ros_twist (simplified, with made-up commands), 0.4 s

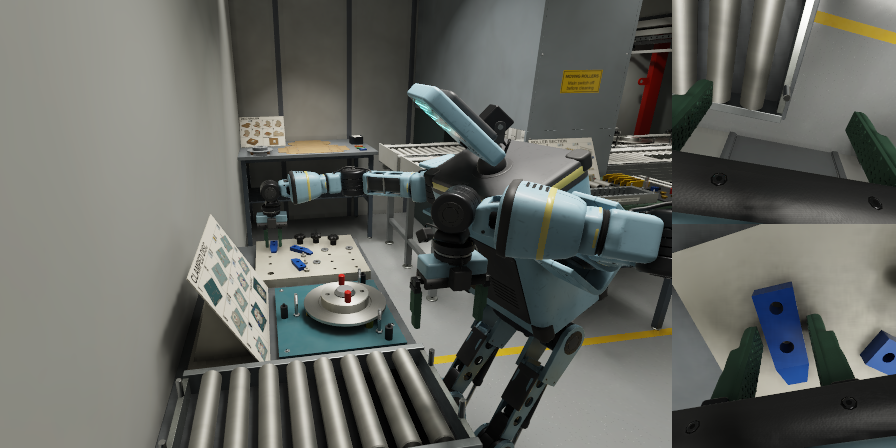R 523 -633 16, 0 0 -100, -96 28 0, 38. L 438 279 199, 0 0 -100, -97 23 0, 110. Base. Camera 886 806 622, -37 -86 -34, -92 40 -1

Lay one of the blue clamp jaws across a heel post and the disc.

right_twist: {linear: {x: 0.000, y: 0.000, z: 0.000}, angular: {x: 0.00, y: 0.00, z: 0.00}}
right_gripper: {position: 0.015}
left_twist: {linear: {x: 0.000, y: 0.000, z: 0.000}, angular: {x: 0.00, y: 0.00, z: 0.00}}
left_gripper: {position: 0.110}
cmd_vel: {linear: {x: 0.000, y: 0.000}, angular: {z: 0.000}}
